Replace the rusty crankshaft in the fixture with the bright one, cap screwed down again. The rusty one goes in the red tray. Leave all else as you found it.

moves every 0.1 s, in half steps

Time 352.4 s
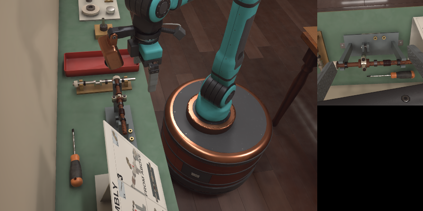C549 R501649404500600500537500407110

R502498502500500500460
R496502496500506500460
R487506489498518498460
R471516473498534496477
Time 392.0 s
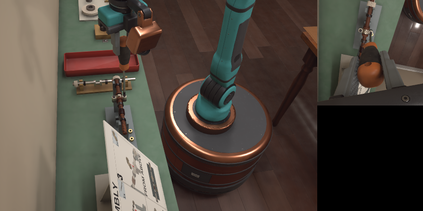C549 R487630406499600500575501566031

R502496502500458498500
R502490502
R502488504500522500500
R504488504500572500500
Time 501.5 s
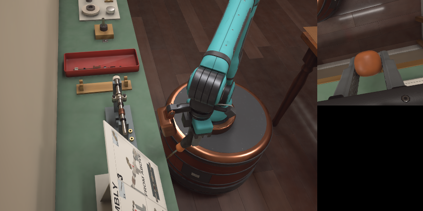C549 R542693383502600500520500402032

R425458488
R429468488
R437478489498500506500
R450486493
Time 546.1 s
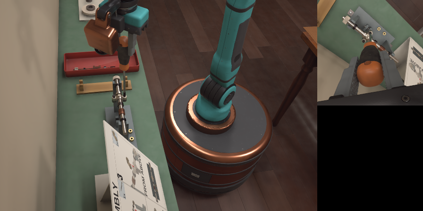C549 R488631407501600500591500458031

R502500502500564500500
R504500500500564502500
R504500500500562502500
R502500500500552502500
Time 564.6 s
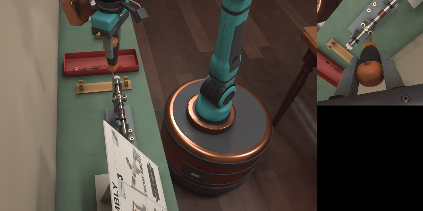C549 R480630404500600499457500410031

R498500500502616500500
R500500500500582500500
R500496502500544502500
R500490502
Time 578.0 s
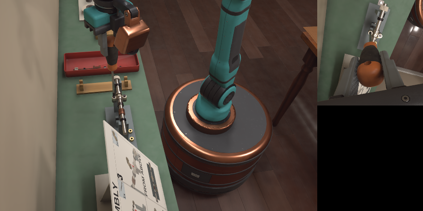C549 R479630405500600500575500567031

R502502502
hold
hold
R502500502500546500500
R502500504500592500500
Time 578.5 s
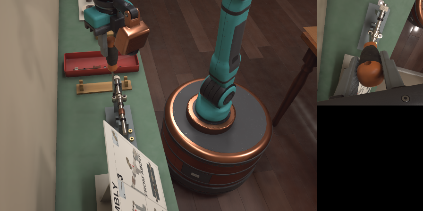C549 R479631405500600500575500566031

R504500504500628500500
R504500504500636500500
R506500502500638500500
R506500502500640500500
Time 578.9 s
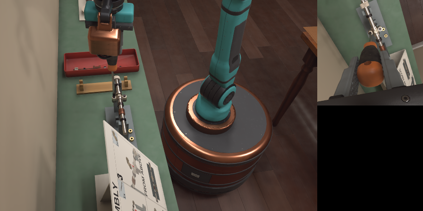C549 R479631405500600500600500492031

R504500500500640500500
R504500500500640500500
R504500500500640500500
R504500498500640502500
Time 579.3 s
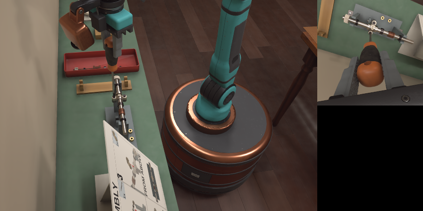C549 R480631405501600500562499422031

R504500498500638502500
R502500498500638500500
R500500498500638500500
R498500498500640500500
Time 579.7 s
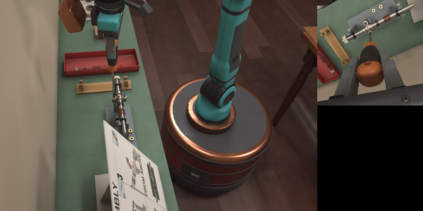C549 R480631404500600500486500401031

R498500498500640500500
R498500500500618500500
R500500502500582502500
R500496502500542502500
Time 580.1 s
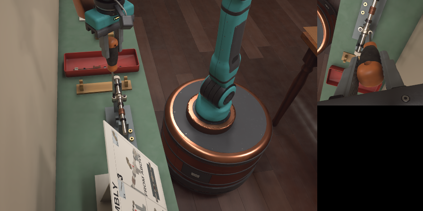C549 R480631404500600499425500434031

R500490502
R500488502500478500500
R502488504500430500500
R504494506500388500500
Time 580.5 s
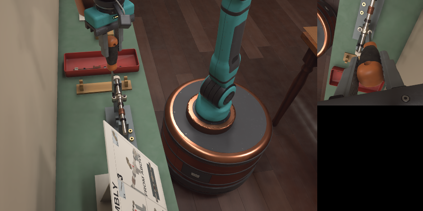C549 R480630404500600500430500429031

R504496506500368502500
R504498506500364502500
R504496506500362502500
R502496506500362500500
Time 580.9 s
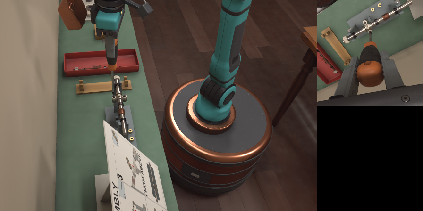C549 R480630404500600500501500400031

R500496508500362500500
R500496508498364500500
R500498506498364500500
R498496506498362500500
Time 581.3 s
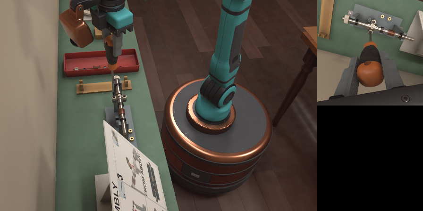C549 R480629405500600500566500425031

R498498504500362500500
R496496504500362500500
R498498502500362500500
R498496502500362500500
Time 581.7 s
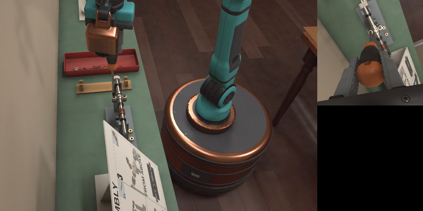C549 R479629405500600499600500507031

R498498502500374500500
R498498502500406500500
R500502502500444500500
R500506502500474500500
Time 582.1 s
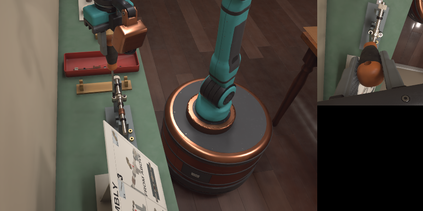C549 R479630405500600499577500563031

R502508502
hold
hold
hold
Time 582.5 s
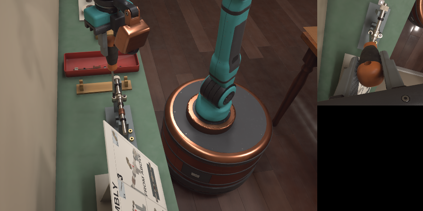C549 R479630405500600499574501567031

R500498502
R502492502
R502490502
R502492504
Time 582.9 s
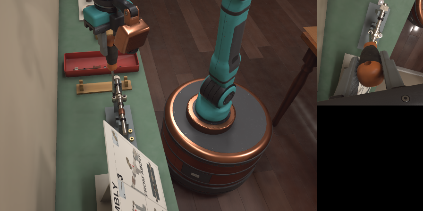C549 R479630405500600500575500567031

R502496504
R500500504
R502504502
R502506502
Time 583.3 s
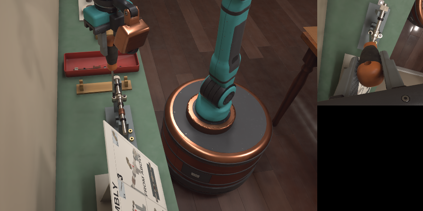C549 R479630405500600500575500566031

R502506502
hold
hold
R502500502500544500500
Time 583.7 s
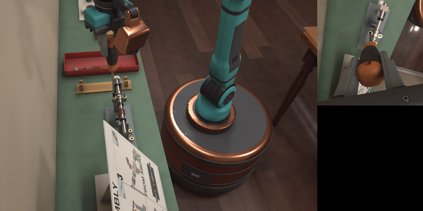C549 R479631405500600499575500566031

R504500504500590500500
R504500504500628500500
R504500504500636500500
R504500502500638500500
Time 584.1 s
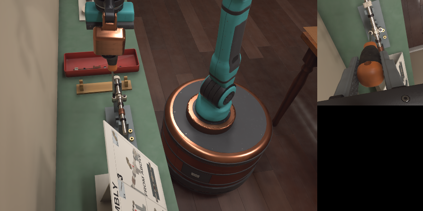C549 R479631405500600500600500503031

R504500500500638500500
R506500500500640500500
R504500500500640500500
R504500500500640500500
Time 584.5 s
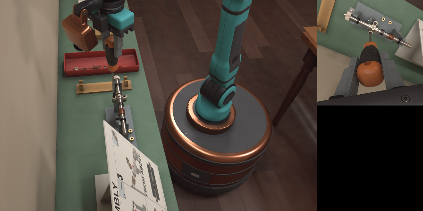C549 R480631405500600500570500429031

R502500498500640500500
R502500498500638500500
R502500498500638500500
R500500498500638500500
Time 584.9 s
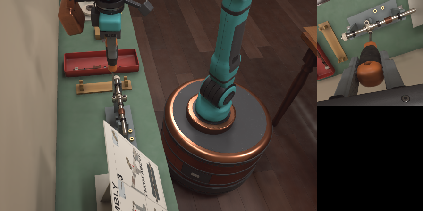C549 R480631405500600500497500400031

R500500498500640500500
R498500498500640500500
R500500500500616500500
R500500500500580502500
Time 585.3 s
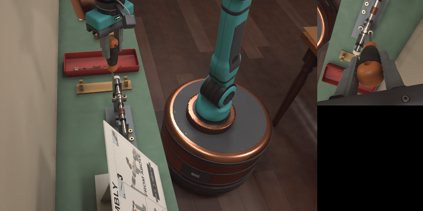C549 R480631404500600499429500430031

R500496502500542500500
R500490502
R500488502500478500500
R502488504500430502500
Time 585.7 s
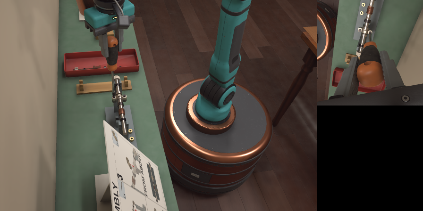C549 R480630404500600500426500433031

R504494504500388502500
R504496506500370500500
R504496506500364500500
R502496508500364500500
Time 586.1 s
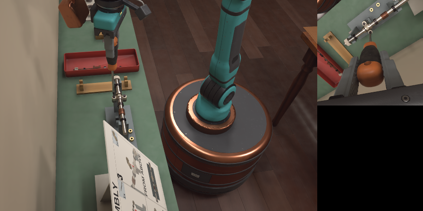C549 R480630404500600500481500402031

R502496508498362500500
R500498508498362500500
R500498506498362500500
R498498504500364500500
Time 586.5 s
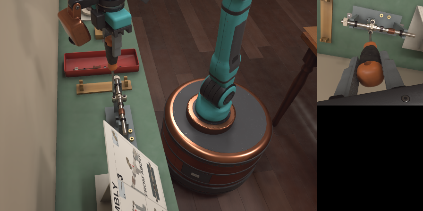C549 R480630405500600500559500419031

R498496504500364500500
R498496504500362500500
R498496504498362500500
R498496504498362500500
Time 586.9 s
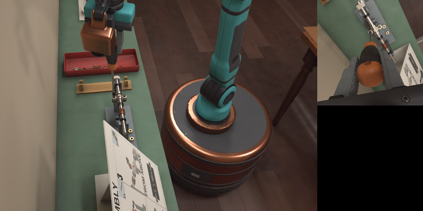C549 R480629405500600500599500487031

R498498504500362500500
R498498502500374500500
R500500502500406500500
R500502502500444500500
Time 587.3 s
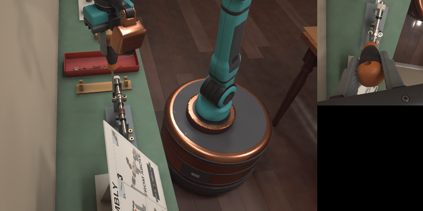C549 R479630405500600500579500561031

R500504502500474500500
R502506502
R502504502
hold
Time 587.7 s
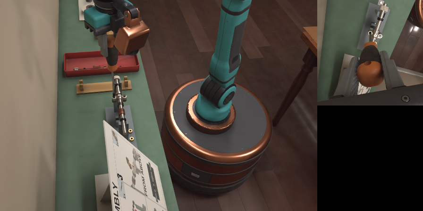C549 R479631405500600500575500567031

hold
R502500502500534500500
R502500502500568500500
R502500502500598500500
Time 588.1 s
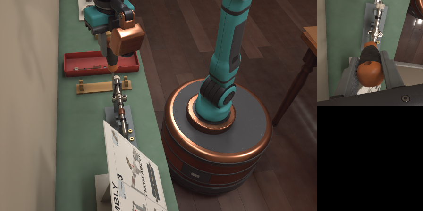C549 R479631405500600500587500548031

R504500504500602500500
R504500504500592500500
R504500502500578500500
R502500502500568500500
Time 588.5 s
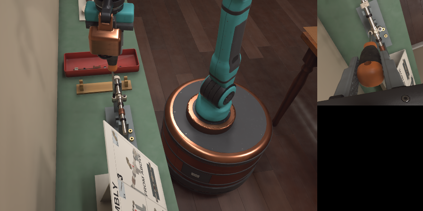C549 R480631405500600500600500498031

R502500502500564500500
R502500502500562500500
R504500502500562502500
R502500502500562500500
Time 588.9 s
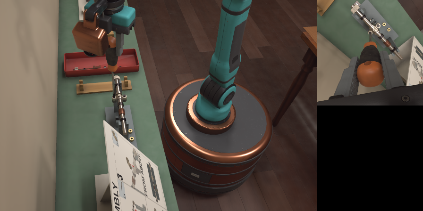C549 R480631405500600500593500464031

R502500502500560500500
R502500502500550500500
R502500502500538500500
R502500502500528502500
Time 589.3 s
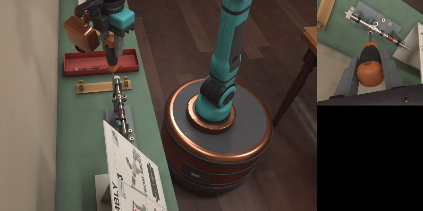C549 R480631405500600500580500440031

R502500502500524500500
R502500502500524500500
R500500502500524500500
R500500502500524500500
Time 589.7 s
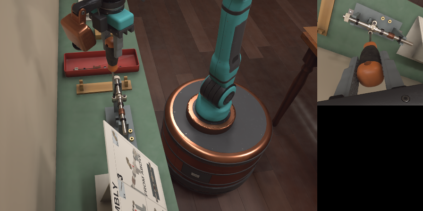C549 R480631405500600500573500432031

R500500502500522500500
R502500502500522500500
R502496502500496500500
hold
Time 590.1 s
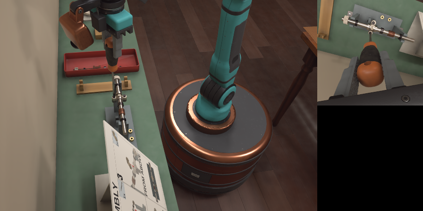C549 R480631405500600500568500427031

hold
hold
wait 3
R500492504
R500484504
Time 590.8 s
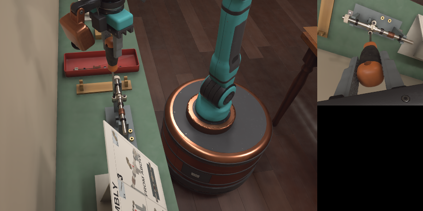C549 R480631405501600500570500429031

R498472502500506500500
R496466500500516500500
R486482495500536500500
R475506489500554500500
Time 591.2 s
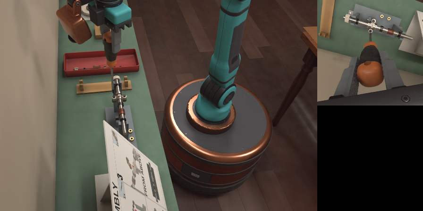C549 R479627405501600500567500425031

R467530486500570500500
R465538486500576500500
R465540486500578502500
R465540486500580502500
